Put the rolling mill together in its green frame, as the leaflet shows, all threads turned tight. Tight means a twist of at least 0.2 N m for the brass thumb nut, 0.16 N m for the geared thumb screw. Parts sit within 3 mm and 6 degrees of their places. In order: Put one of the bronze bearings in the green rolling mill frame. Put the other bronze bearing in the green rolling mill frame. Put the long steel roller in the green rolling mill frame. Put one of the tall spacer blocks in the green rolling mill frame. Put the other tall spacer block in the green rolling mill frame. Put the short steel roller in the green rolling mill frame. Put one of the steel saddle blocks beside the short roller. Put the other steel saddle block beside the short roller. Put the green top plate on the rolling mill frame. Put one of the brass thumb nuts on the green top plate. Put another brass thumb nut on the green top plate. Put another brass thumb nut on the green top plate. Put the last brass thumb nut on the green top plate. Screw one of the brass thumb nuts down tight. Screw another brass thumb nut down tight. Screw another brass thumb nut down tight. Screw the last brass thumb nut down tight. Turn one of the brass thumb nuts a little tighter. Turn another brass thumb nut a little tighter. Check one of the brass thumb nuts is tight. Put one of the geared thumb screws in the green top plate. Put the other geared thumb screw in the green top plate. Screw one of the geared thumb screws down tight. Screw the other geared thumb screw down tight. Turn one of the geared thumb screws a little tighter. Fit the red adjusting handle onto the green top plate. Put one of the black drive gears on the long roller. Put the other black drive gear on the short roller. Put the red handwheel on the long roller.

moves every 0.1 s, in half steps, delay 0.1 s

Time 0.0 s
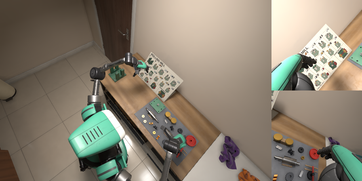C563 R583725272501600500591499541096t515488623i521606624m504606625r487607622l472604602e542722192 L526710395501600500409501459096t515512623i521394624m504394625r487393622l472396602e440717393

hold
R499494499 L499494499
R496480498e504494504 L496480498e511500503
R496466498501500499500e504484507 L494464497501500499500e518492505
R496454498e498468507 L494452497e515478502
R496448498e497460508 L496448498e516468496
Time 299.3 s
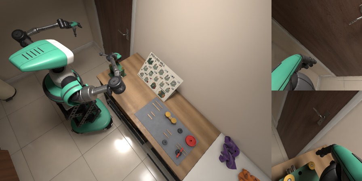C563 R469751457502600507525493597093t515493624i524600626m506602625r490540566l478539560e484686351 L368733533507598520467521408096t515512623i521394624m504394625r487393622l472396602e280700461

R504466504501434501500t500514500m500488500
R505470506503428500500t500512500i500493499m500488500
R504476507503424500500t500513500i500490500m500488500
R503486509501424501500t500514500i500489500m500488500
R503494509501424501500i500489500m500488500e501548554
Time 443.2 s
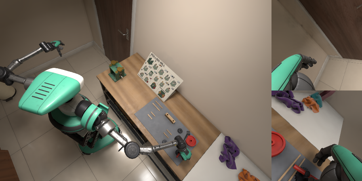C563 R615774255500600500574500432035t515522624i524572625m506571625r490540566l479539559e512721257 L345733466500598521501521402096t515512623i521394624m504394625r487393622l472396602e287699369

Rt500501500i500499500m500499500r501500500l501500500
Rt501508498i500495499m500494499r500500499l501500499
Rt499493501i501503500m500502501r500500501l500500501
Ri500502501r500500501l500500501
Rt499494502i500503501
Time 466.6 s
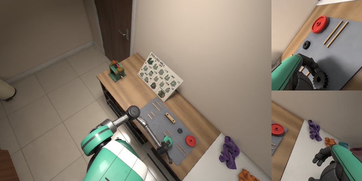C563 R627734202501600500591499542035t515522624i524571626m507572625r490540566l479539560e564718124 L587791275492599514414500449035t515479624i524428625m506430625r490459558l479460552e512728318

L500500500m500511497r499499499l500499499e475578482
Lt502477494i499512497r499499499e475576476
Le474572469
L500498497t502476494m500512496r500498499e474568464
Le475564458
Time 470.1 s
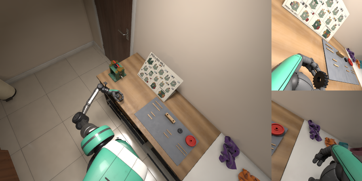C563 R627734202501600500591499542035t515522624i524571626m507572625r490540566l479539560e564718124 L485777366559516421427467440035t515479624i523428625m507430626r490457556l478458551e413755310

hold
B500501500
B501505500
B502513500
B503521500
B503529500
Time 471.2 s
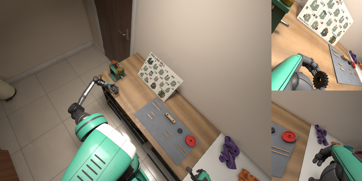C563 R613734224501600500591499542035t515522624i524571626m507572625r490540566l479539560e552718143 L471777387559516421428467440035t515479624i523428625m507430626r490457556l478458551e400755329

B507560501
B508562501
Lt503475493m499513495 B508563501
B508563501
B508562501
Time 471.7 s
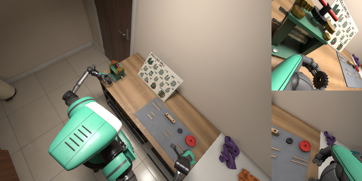C563 R596734253501600500591499542035t515522624i524571626m507572625r490540566l479539560e535718171 L453778415559516421428466440035t515479624i523428625m506430625r490457556l478458551e382755356

B508559501
B507556501
B506552500
B505547500
B505541501
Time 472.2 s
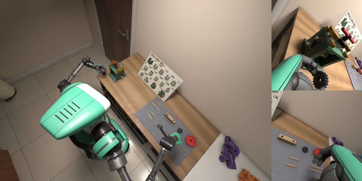C563 R579734279501600500591499542035t515522624i524571626m507572625r490540566l479539560e519718197 L436778440559516421428466439035t516479624i523428625m506430625r490457556l478458551e365755382

B505535501
B504527500
B502520500
B501512500
hold
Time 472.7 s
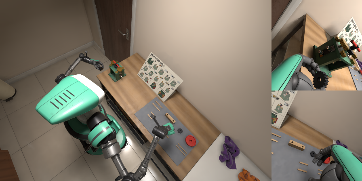C563 R571734292501600500591499543035t515522624i524571626m507572625r490540566l479539560e509718212 L427778453559516421428466439035t516479624i523428625m506430625r490457556l478458551e356755396

hold
hold
hold
hold
hold
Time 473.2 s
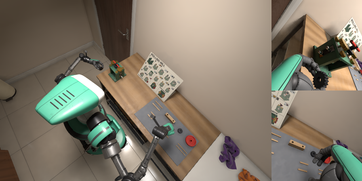C563 R571734291501600500591499542035t515522624i524571626m507572625r490540566l479539560e509718213 L427777453559516421428466439035t516479624i523428625m506430625r490457556l478458551e355755397

hold
hold
L522498518
L547498538
L567498558
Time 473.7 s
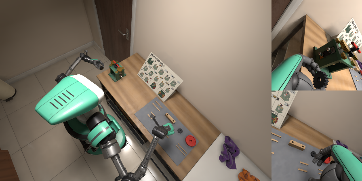C563 R571734291501600500591499542035t515522624i524571626m507572625r490540566l479539560e509718213 L430777456559516421428467439035t516479624i523428625m506430625r490457556l478458551e356755398

L578500567
L581504561501498501500
L576510547
L560522518t501475493m500512496
L540528493
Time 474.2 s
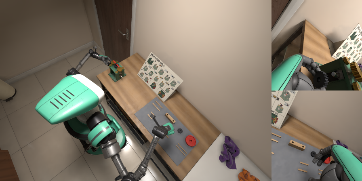C563 R571734292501600500591499542035t515522624i524571626m507572625r490540566l479539560e509718213 L450779470559516421428466440035t516479624i523428625m506430625r490457556l478458551e376754414

L519520488
L504508493500498500500
hold
hold
L501502499496498498500
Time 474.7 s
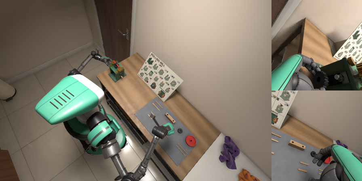C563 R571734292501600500591499542035t515522624i524571626m507572625r490540566l479539560e509718213 L454783468560516421428466439035t515479624i523428625m506430625r490457556l478458551e379756413

L504504496494498497500
L506504495
L506500495499500499500
L504498493
L504498493
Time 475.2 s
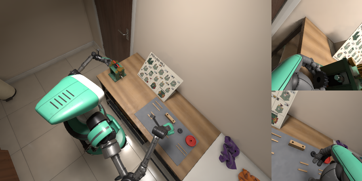C563 R571734292501600500591499542035t515522624i524571626m507572625r490540566l479539560e509718213 L455783467560513421428466439035t515479624i523428625m506430625r490457556l478458551e379757412

L504500493
L506498495
L503498497
hold
hold
L504498496
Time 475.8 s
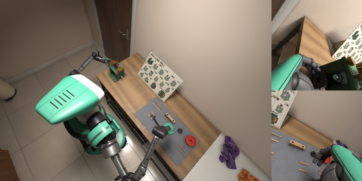C563 R571734292501600500591499542035t515522624i524571626m507572625r490540566l479539560e509718213 L456783466560513421428466439035t515479624i523428625m506430625r490457556l478458551e378758411

L507498490
L509498489
L507498490
L506498492
L504500493
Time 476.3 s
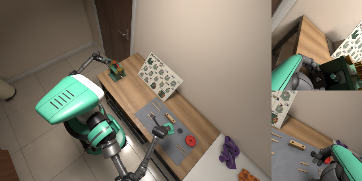C563 R571734292501600500591499542035t515522624i524571626m507572625r490540566l479539560e509718213 L458783464560513421428466439035t515479624i523428625m506430625r490457556l478458551e378759410

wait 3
Lt502487498i500506499m500506498
Lt500499500i500500501m500501500
Lt500501500i500499500m500499500
Lt500501500i500499500m500499500
Lt500501500i500498500m500498500
Lt500502500i500497500m500497500
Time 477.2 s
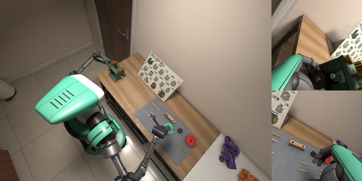C563 R571734292501600500591499542035t515522624i524571626m507572625r490540566l479539560e509718213 L458783463561513421428466439039t514481625i524427626m506428626r490457556l478458551e377759410

Lt500508500i500492500m500490500r500502504l500500502
Lt501510500i500490500m500488500l500501503
Lt501507500m500492500r500502507l501503504
Lr500500504l501502505
Lr500500504l500500503
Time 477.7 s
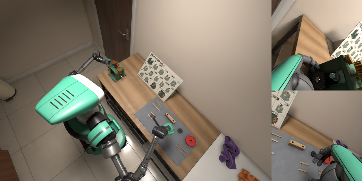C563 R571734292501600500591499542035t515522624i524571626m507572625r490540566l479539560e509718213 L458783463560513421428466439059t515490625i524416626m506416626r490459560l478460554e377759410

Lr500500502l500500503
Lr500500502
Lr500500502
Ll501500501
Lr500501501
L493498510
L479498525
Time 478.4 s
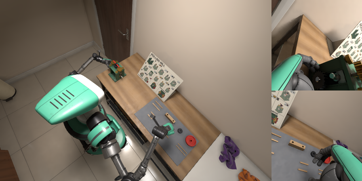C563 R571734292501600500591499542035t515522624i524571626m507572625r490540566l479539560e509718213 L458783463560513421428466439060t515491625i524416626m506416626r490459566l479461559e377759410

L470482536
L466452540
L473420533e484462523
L484394518504500502500
L494382505506502503500
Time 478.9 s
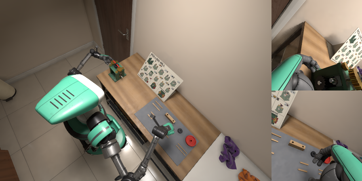C563 R571734292501600500591499542035t515522624i524571626m507572625r490540566l479539560e509718213 L451774471561513421428466439060t515491625i524416626m506416626r490460566l479461559e377753415

L499378499506502503500
L503376497506502503500
L506376497506502503500
L522388482511504506500
L547408459521506511500e492462515
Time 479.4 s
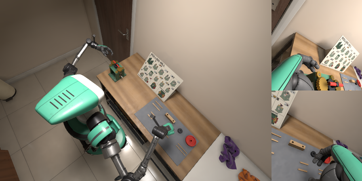C563 R571734292501600500591499542035t515522624i524571626m507572625r490540566l479539560e509718213 L451742472559519422429467438060t515491625i524416626m506416626r490460566l479461559e371743419

L570434440526508514500e497466514
L585464429531510515500
L592486423533512518500
L595494420535510517500
L596496419533510515500
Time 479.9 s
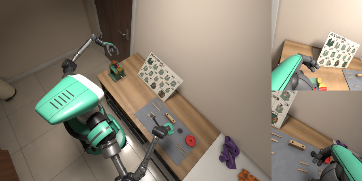C563 R571734291501600500591499542035t515522624i524571626m507572625r490540566l479539560e509718213 L466728458550542424428472437060t515491625i524415626m506416626r490460566l479461559e372735423

L596496419533510515500
L596494419535510517500
L596496419535510517500
L598496417535510517500
L596496416535510517500
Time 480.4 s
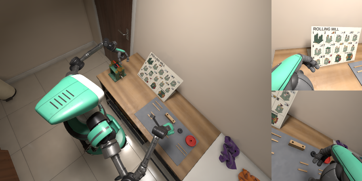C563 R571734292501600500591499542035t515522624i524571626m507572625r490540566l479539560e509718213 L494728435532573440425481437060t515491625i524415626m506416626r490460566l479461559e390733429

L596494416536510515500
L595494417535510514500
L594496416535510514500
L594498416535510514500
L594498416535512514500
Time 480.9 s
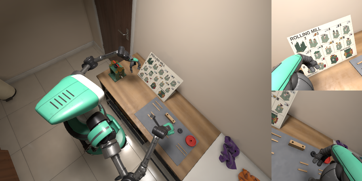C563 R571734292501600500591499542035t515522624i524571626m507572625r490540566l479539560e509718213 L519727414514592465421489439060t515491625i524415626m506416626r490460566l479461559e422727428

L594498416535512514500
L594502416536510513500e604448436
L594512416536510513500e600446423
L580536428532510511500
L561572446525508509500
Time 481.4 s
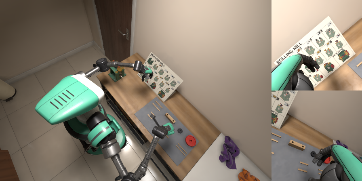C563 R571734292501600500591499542035t515522624i524571626m507572625r490540566l479539560e509718213 L543728393499600496416497445060t515491625i524415626m506416626r490460566l479461559e451714412

L537602469517506506500
L516618488511504503500
L501624499507502502500
L497620500504502502500e489550502
L497608500503502500500e490542501
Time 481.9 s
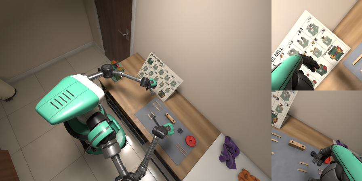C563 R571734292501600500591499542035t515522624i524571626m507572625r490540566l479539560e509718213 L552754385492599512414500449060t515491625i524415626m506416626r490460566l479461559e458722403

L500590500503500500500
L500562500501500501500
L500528500
hold
hold
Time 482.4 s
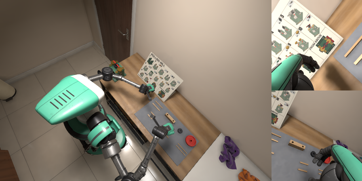C563 R571734292501600500591499542035t515522624i524571626m507572625r490540566l479539560e509718213 L552774385491599515414500450060t515491625i524415626m506416626r490460566l479461559e457730402

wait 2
B500499500
B500495500
B500489500
B500483500
B500478500
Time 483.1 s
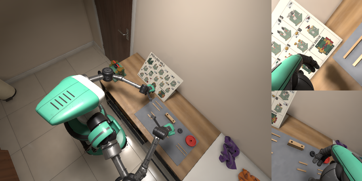C563 R572734290501600500591499542035t515522624i524571626m507572625r490540566l479539560e510718211 L554773384492599514414500450060t515491625i524415626m506416626r490460566l479461559e458730400

L502500496 B500472500
B500467500
B500463500
B500458500
B500454500
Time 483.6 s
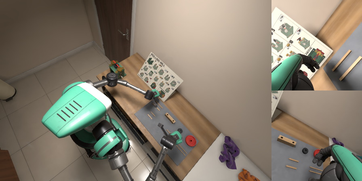C563 R583734277501600500591499542035t515522624i524571626m507572625r490540566l479539560e520718199 L565774370492599514414500450060t515491625i524415626m506416626r490460566l479461559e468730389

B500451501
B500449501
B500446500
B500445500
B501444500
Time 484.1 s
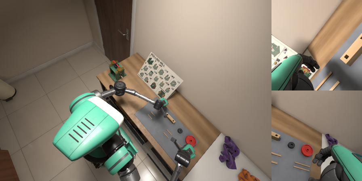C563 R601734256501600500590499543035t515522624i524571626m507572625r490540566l479539560e537718179 L583774350492599514414500450060t515491625i524415626m506416626r490460566l479461559e485730368

B501443500
B500443500
B500445500
B500447500
B500449500
